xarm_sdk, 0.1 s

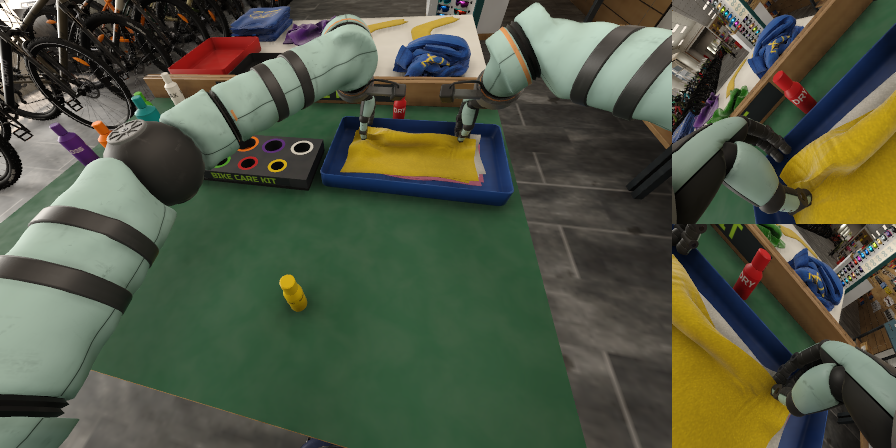R 757 -102 34, -7 1 -100, 100 0 -7, 0, tips 15 42 101, 20 54 105, 3 51 104. L 776 93 37, 0 0 -100, -100 1 0, 44, tips 12 -11 104, 18 -67 105, 4 -67 105. Base. Camera 273 21 358, 58 20 -79, 21 -97 -9
right.set_servo_cartesian([756.7, -101.6, 33.8, -176.0, -0.3, 89.7])
right.set_gripper_position(0)
right.move_thumb(14.9, 42.0, 100.8)
right.move_index(19.6, 54.3, 105.1)
right.move_middle(2.9, 50.9, 104.4)
left.set_servo_cartesian([776.2, 92.5, 36.7, -179.9, 0.1, -90.4])
left.set_gripper_position(459)
left.move_thumb(12.1, -11.2, 104.4)
left.move_index(17.9, -67.5, 105.3)
left.move_middle(3.7, -67.2, 105.3)
base.move(0.0, 0.0, 0.0)

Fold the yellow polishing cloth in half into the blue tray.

right.set_servo_cartesian([756.5, -101.5, 34.0, -176.0, -0.3, 89.7])
right.move_thumb(16.8, 61.2, 89.5)
right.move_index(17.0, 36.0, 97.7)
right.move_middle(3.4, 42.1, 100.2)
left.set_servo_cartesian([775.9, 91.9, 33.1, -180.0, 0.1, -90.4])
left.set_gripper_position(461)
left.move_thumb(12.2, -11.0, 104.4)
left.move_index(17.9, -67.2, 105.4)
left.move_middle(3.7, -67.4, 105.4)
base.move(0.0, -0.1, 0.0)
